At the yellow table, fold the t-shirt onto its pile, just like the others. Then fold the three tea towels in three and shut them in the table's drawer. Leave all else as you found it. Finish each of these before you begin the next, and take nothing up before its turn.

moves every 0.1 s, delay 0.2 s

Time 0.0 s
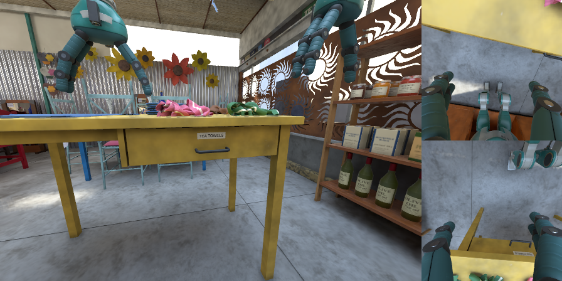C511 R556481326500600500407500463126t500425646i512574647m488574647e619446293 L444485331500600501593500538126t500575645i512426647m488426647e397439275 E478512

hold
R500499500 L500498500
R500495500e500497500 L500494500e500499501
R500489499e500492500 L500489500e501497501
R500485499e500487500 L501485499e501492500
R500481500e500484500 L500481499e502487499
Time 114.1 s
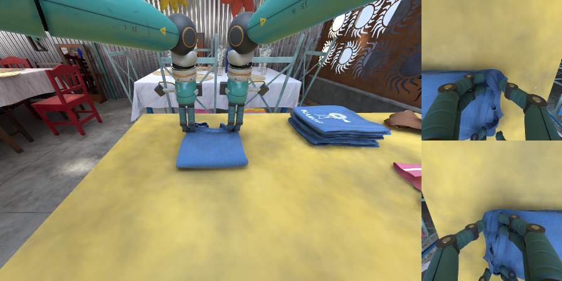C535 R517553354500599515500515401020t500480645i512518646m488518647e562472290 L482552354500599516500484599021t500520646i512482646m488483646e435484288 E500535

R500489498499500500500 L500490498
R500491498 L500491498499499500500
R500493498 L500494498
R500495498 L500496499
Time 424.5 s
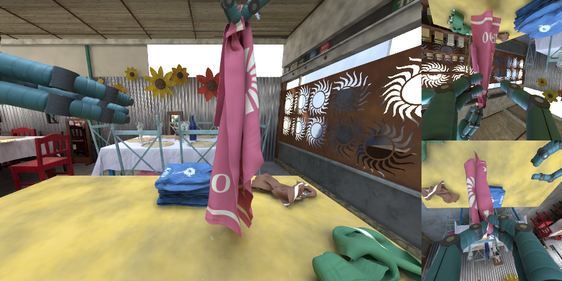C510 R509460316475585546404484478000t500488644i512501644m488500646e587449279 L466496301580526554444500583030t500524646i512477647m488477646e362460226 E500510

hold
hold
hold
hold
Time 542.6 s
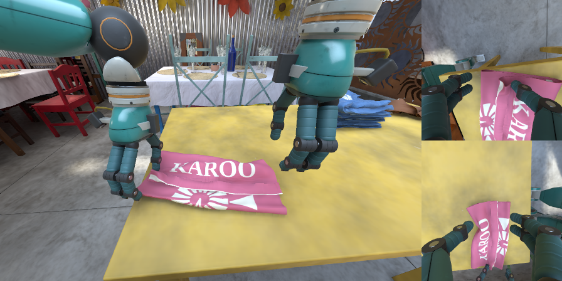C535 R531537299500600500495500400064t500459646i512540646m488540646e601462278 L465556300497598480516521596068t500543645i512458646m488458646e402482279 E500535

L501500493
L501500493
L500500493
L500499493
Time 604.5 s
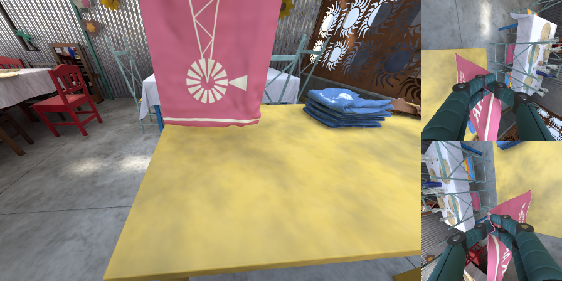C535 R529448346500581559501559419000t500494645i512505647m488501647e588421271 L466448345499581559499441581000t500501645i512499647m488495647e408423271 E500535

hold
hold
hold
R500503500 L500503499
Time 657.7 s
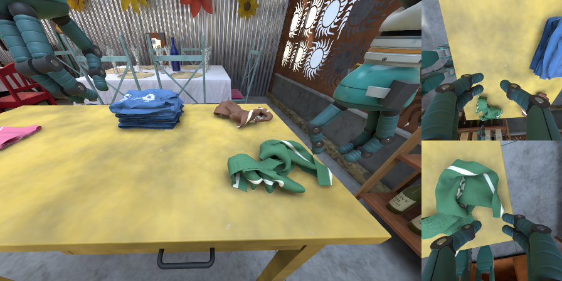C535 R560545304500600500599500488036t500473645i512526647m488526647e616456265 L450514311517598509498491600029t500523645i512478647m488478647e382445261 E500535

R503509498500491500500
R502506499501494500500
R500504499500497500500
R500501500
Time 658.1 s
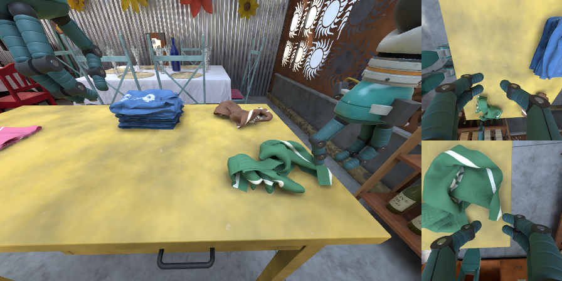C535 R562550303500600500600500503036t500473645i512526647m488526647e616458265 L450514311517598509498491600029t500523645i512478647m488478647e382445261 E500535

hold
hold
R501501500
R501503500
R502506500
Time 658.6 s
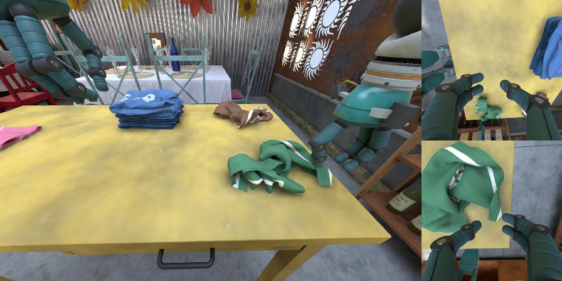C535 R562550303500600500600500503036t500473645i512526647m488526647e616458265 L450514311517598509498491600029t500523645i512478647m488478647e382445261 E500535

R502508500
R503510500
R503512500
R501513500
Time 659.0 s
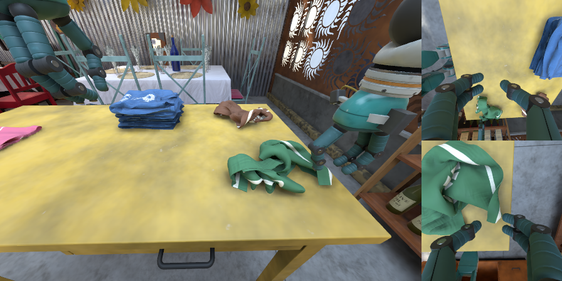C535 R563553303500600500600500503036t500473645i512526647m488526647e616460265 L450514311517598509498491600029t500523645i512478647m488478647e382445261 E500535

R500513500
R501511500
R500509500
R500506500
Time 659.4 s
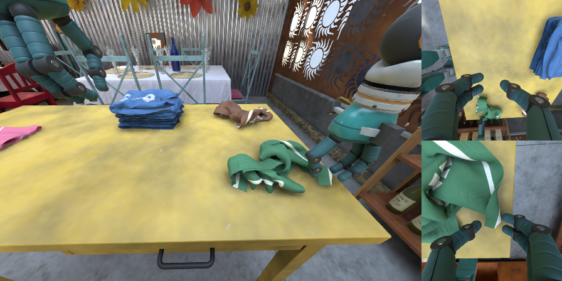C535 R563559303500600500600500503036t500473645i512526647m488526647e616463266 L450514311517598509498491600029t500523645i512478647m488478647e382445261 E500535

R500505500
hold
hold
hold
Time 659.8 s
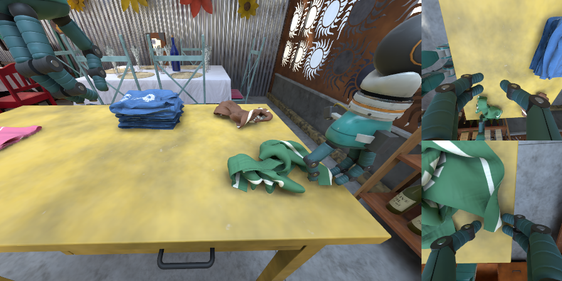C535 R563561303500600500600500503036t500473645i512526647m488526647e616464266 L450514311517598509498491600029t500523645i512478647m488478647e382445261 E500535

Rt500504500i500495500m500495500
hold
Rt500504500i500495500m500495500
Rt500504500i500495500m500495500
Rt500504500i500495500m500495500
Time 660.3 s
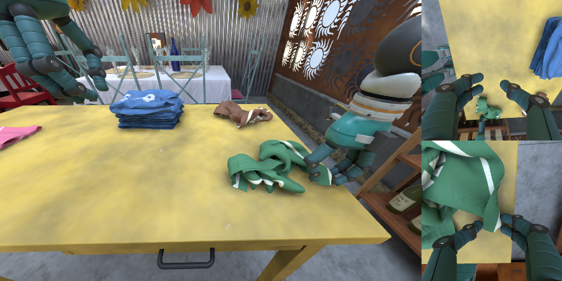C535 R563561303500600500600500503026t500477645i512521647m488521647e616464266 L450514311517598509498491600029t500523645i512478647m488478647e382445261 E500535

Rt500504500i500495500m500495500
Rt500504500i500495500m500495500
Rt500504500i500495500m500495500
Rt500504500i500495500m500495500
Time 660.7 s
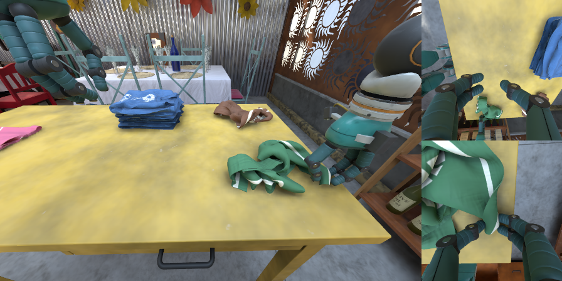C535 R563561303500600500600500503017t500482645i512516647m488516647e616464266 L450514311517598509498491600029t500523645i512478647m488478647e382445261 E500535

Rt500504500i500495500m500495500
Rt500504500i500495500m500495500
Rt500504500i500495500m500495500
Rt500504500i500495500m500495500
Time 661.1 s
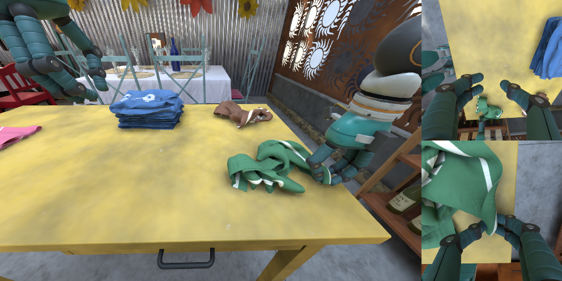C535 R563561303500600500600500503005t500487645i512510647m488509647e616464266 L450514311517598509498491600029t500523645i512478647m488478647e382445261 E500535

Rt500504500i500495500m500495500
Rt500505500i500494500m500494500
Rt500505500i500494500m500494500
Rt500502499i500496499m500496499
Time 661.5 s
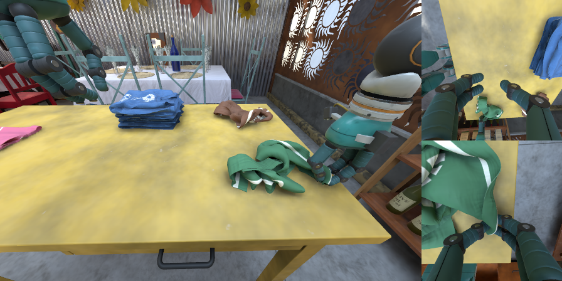C535 R563561303500600500600500503000t500489646i512506647m488506648e616464266 L450514311517598509498491600029t500523645i512478647m488478647e382445261 E500535

Rt500512494i500490495m500488494
Rt500522488i500483491m500481490
Rt500529484i500478488m500477487
Ri500479488
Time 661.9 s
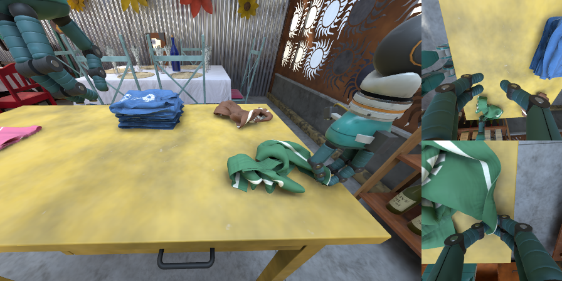C535 R563561303500600500600500503000t500490646i512504647m488504648e616464266 L450514311517598509498491600029t500523645i512478647m488478647e382445261 E500535

Rt500527485
hold
hold
hold
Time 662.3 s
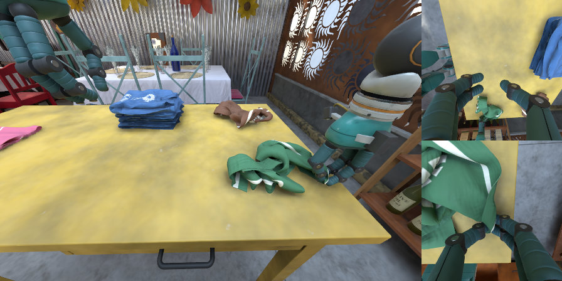C535 R563561303500600500600500503000t500491646i512504647m488504648e616464266 L450514311517598509498491600029t500523645i512478647m488478647e382445261 E500535

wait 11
R500497500
R499493500
R499488501
R498485501
R497481501501501500500
R495478502501502501500
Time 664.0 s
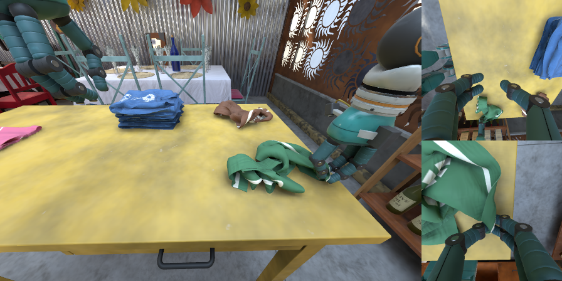C535 R563557303500600500600500503000t500491646i512504647m488504648e616462265 L450514311517598509498491600029t500523645i512478647m488478647e382445261 E500535

R494476502501503501500
R493476502501503501500
R491477503501504502500e499487500
R490478503501504502500e498487500
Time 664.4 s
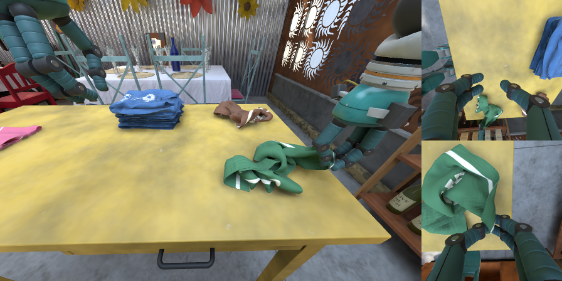C535 R561547304499600502600501499000t500491646i512504647m488504647e617457264 L450514311517598509498491600029t500523645i512478647m488478647e382445261 E500535

R489479503501504502500
R488478504501504502500
R488484503500503501500
R490487503501503501500
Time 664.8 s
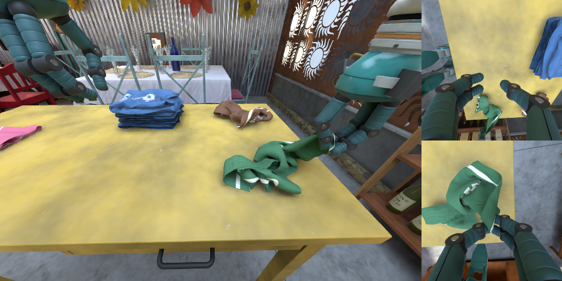C535 R556537306496600504600504494000t500491646i512504647m488504647e616452264 L450514311517598509498491600029t500523645i512478647m488478647e382445261 E500535

R493490503501502501500
R495493501
R497496500500501500500
hold
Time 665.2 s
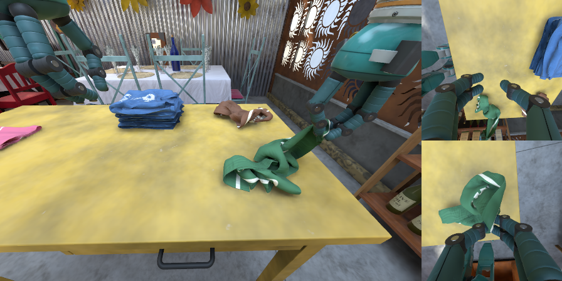C535 R552532307495600505599506490000t500491646i512504647m488504647e614451265 L450514311517598509498491600029t500523645i512478647m488478647e382445261 E500535

hold
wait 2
R497496501501500501500 L500499500500499499500
R494492502501501501500 L500498500500499498500
R491486502501502501500 L500498499500498496500
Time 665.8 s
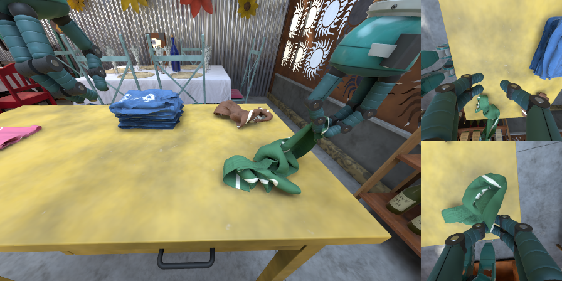C535 R552531307495600505599506489000t500491646i512504647m488504647e614450265 L450514311517598509498491600029t500523645i512478647m488478647e381445261 E500535

R489481503501502501500 L499497499501497495500
R486476504502503502500 L499496500501496493500
R483472505502504502500 L500495499500495492500
R482470504502504502500 L500495499500495492500
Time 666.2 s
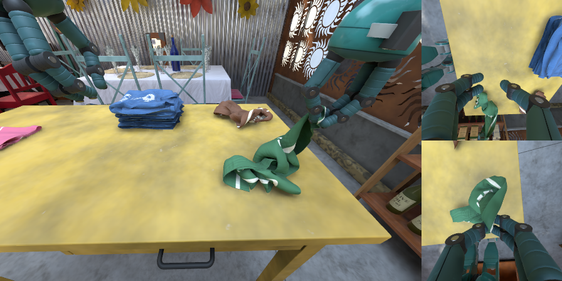C535 R546523309493599508599508486000t500491646i512504647m488504647e613447266 L450513311525596511493491599029t500523645i512478647m488478647e379445258 E500535

R483469505502504502500e492484502 L499494499501495492500
R484469505503504503500 L500494499501495492500
R483469504503504503500 L500494499501495491500
R484469504502504502500 L501494499500495491500
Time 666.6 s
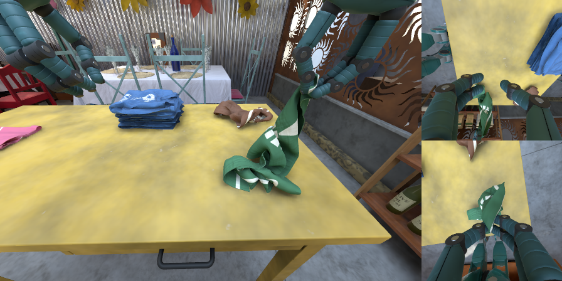C535 R540511311490599511597512481000t500491646i512504647m488504647e609441267 L450510311534593513485491599029t500523645i512478647m488478647e375446253 E500535

R484468505502504502500 L500493499500495492500
R484468505502504502500 L500493499501495492500
R485468505503504503500 L500493499501495491500
R486468504503504503500 L501493498500495491500
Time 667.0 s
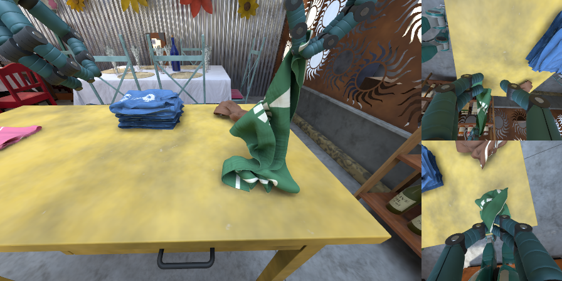C535 R532496313488598516595516475000t500491646i512504647m488504647e605436268 L451507310545587518476493597029t500523645i512478647m488478647e372446248 E500535

R486467504502503502500e489484500 L501493498501495491500
R486468504503503502500 L501493499503496490500
R486467504504503503500 L501494498504497488500
R487467505504503504500 L501493498504497487500
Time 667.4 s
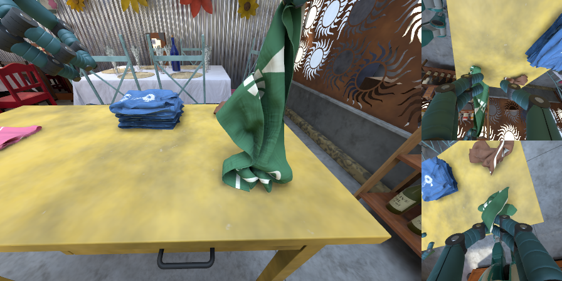C535 R526483315485597520594520471000t500491646i512504647m488504647e600430269 L451504310554581522469495595029t500523645i512478647m488478647e368447242 E500535

R487467504503503504500 L501493498505496487500
R488467504503503504500 L502492498505496487500
R488467504504503504500 L502492498505497487500
R488467504504503503500 L503492498505497487500
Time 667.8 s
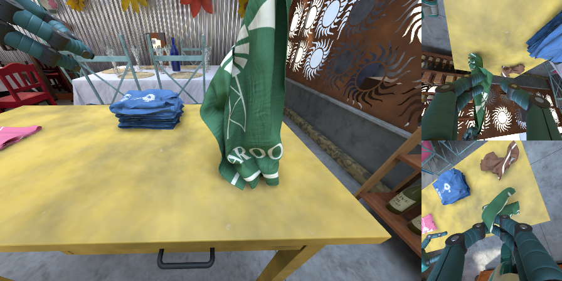C535 R520469317481595526591527468000t500492646i512504647m488504647e597425268 L452501309567568530463495593029t500523645i512478647m488478647e365448235 E500535

R488467504503503503500 L503492498504496487500
R489467504503504504500e489485496 L503492498504496487500
R490467503504503504500 L503493498505497487500
R491469503504503503500 L504493498505497488500
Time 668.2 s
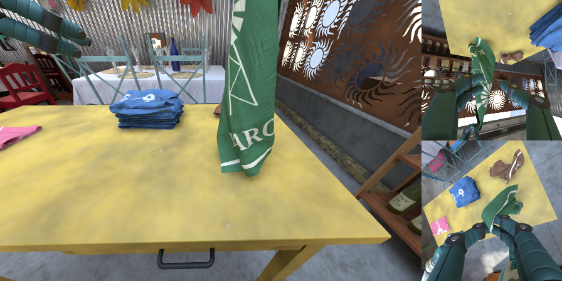C535 R515454319478592532588533465000t500492646i512504647m488504647e592419267 L453497309577551538457496590029t500523645i512478647m488478647e363449229 E500535

R491471503503503503500 L504493498504497489500e496514493
R492473504503502503500 L504494498503498490500e494522492
R493477503503502502500 L503495498503498491500e494528492
R495481502502502502500 L502494499503497492500e496526493
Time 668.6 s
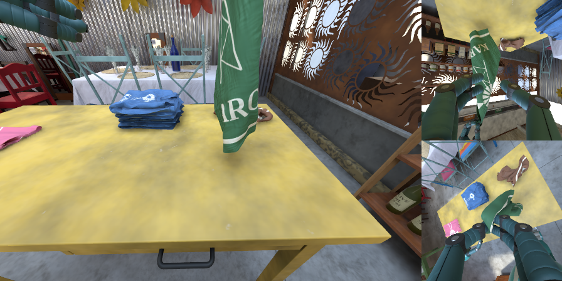C535 R511441321475589538584539463000t500492646i512504647m488504647e587414266 L455493308582535545453498588029t500523645i512478647m488478647e361455226 E500535

R496486501 L501495500502498494500e497518495
R498490501501501501500 L501497500501499497500e498512496
Le498506497
L500500500
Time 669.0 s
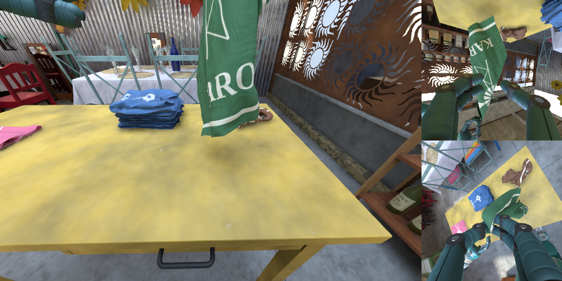C535 R509433321474588540582542462000t500492646i512504647m488504647e584412266 L456491308584525548451500587029t500523645i512478647m488478647e360463223 E500535

hold
hold
hold
hold
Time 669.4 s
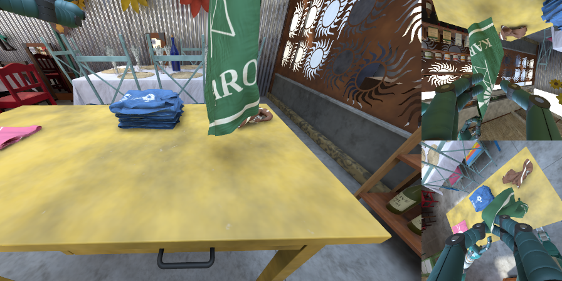C535 R509433322474587541582543462000t500492646i512504647m488504647e584412266 L456491307584525548450500587029t500523645i512478647m488478647e360464223 E500535

hold
hold
hold
hold
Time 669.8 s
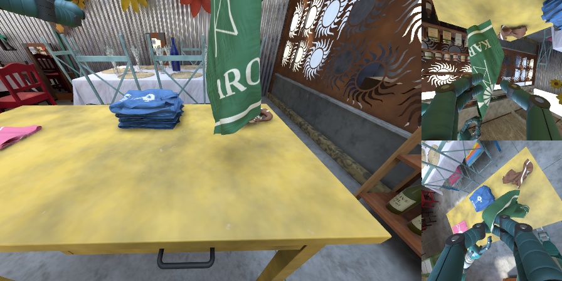C535 R509433322474587541582543462000t500492646i512504647m488504647e584412266 L456491307584525548450500587029t500523645i512478647m488478647e360464223 E500535

hold
E500498
E500483
E500456
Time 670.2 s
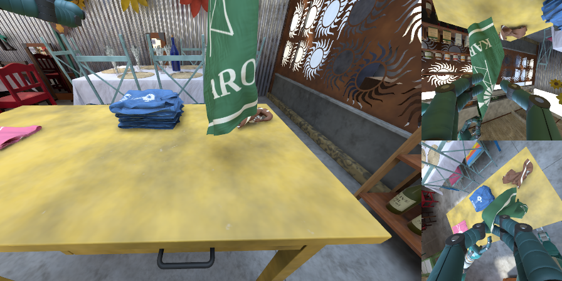C535 R509433322474587541582543462000t500492646i512504647m488504647e584412266 L456491307584525548450500587029t500523645i512478647m488478647e360464223 E500535

E500427
E500412
E500420
E500446
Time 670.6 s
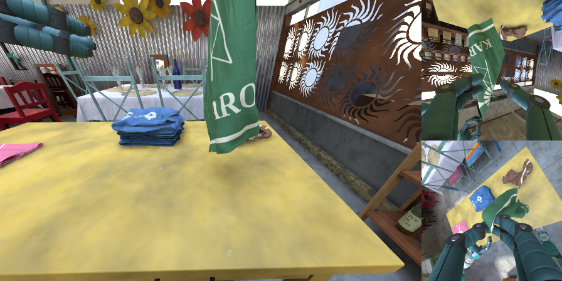C520 R509438320474587541582543462000t500492646i512504647m488504647e584417264 L456496306584525548450500587029t500523645i512478647m488478647e360469221 E500521

hold
hold
hold
hold
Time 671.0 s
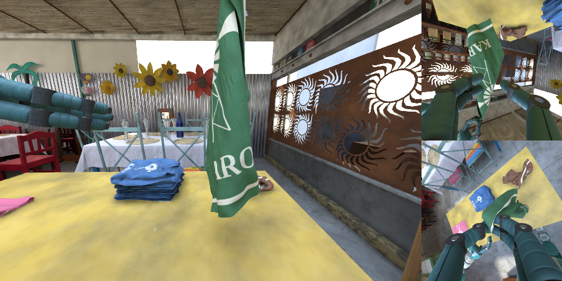C510 R509442320474587541582543462000t500492646i512504647m488504647e584421264 L456500306584525548450500587029t500523645i512478647m488478647e360473221 E500510

hold
hold
hold
hold
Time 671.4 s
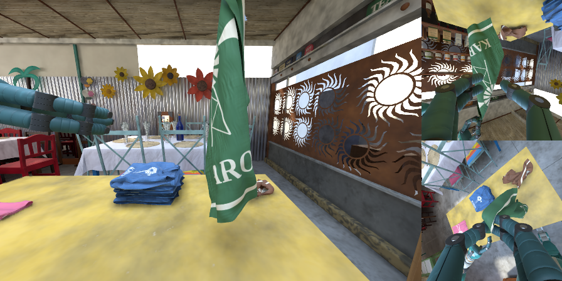C510 R509442320474587541582543462000t500492646i512504647m488504647e584421264 L456500306584525548450500587029t500523645i512478647m488478647e360473221 E500510

hold
hold
hold
hold
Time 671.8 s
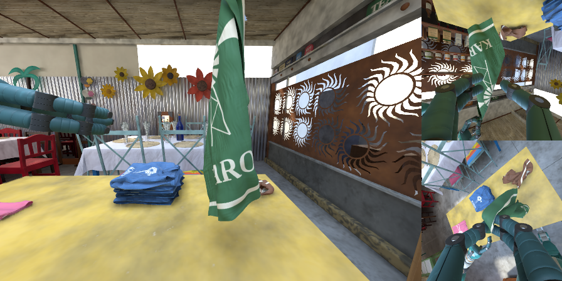C510 R509442320474587541582543462000t500492646i512504647m488504647e584421264 L456500306584525548450500587029t500523645i512478647m488478647e360473221 E500510

hold
hold
hold
hold
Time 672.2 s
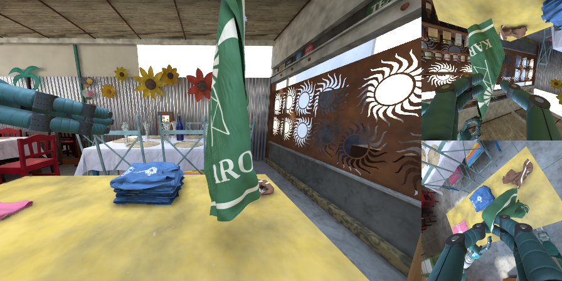C510 R509442320474587541582543462000t500492646i512504647m488504647e584421264 L456500306584525548450500587029t500523645i512478647m488478647e360473221 E500510

hold
hold
hold
hold
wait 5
